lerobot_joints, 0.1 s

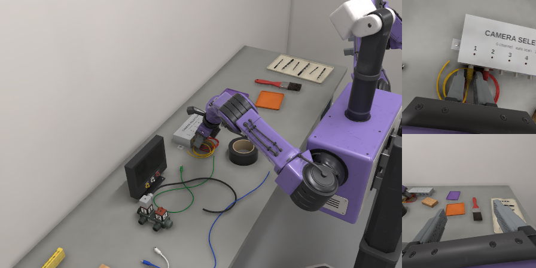R joints 154 27 -93 110 139 -134 82, 261 -624 280, 95 15 -28, 19 -97 13, 94. L joints 112 -14 36 66 101 50 61, 622 -42 27, 42 3 -91, 7 -100 0, 22. Torso joints 716. Base. Camera -144 1019 1086, 46 -64 -61, -83 -55 -4
{"right_j1.pos": 153.6, "right_j2.pos": 26.9, "right_j3.pos": -92.9, "right_j4.pos": 109.7, "right_j5.pos": 139.3, "right_j6.pos": -134.2, "right_j7.pos": 82.2, "right_grip.pos": 100, "left_j1.pos": 111.7, "left_j2.pos": -13.9, "left_j3.pos": 36.2, "left_j4.pos": 65.6, "left_j5.pos": 100.7, "left_j6.pos": 50.1, "left_j7.pos": 60.8, "left_grip.pos": 23, "t1.pos": 715.8, "forward.pos": 0.0, "left.pos": 0.0, "turn_left.pos": 0.0}

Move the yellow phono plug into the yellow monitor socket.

{"right_j1.pos": 153.6, "right_j2.pos": 26.9, "right_j3.pos": -92.9, "right_j4.pos": 109.7, "right_j5.pos": 139.3, "right_j6.pos": -134.2, "right_j7.pos": 82.2, "right_grip.pos": 100, "left_j1.pos": 111.6, "left_j2.pos": -14.0, "left_j3.pos": 36.2, "left_j4.pos": 65.4, "left_j5.pos": 100.7, "left_j6.pos": 50.2, "left_j7.pos": 60.6, "left_grip.pos": 0, "t1.pos": 715.8, "forward.pos": 0.0, "left.pos": 0.0, "turn_left.pos": 0.0}
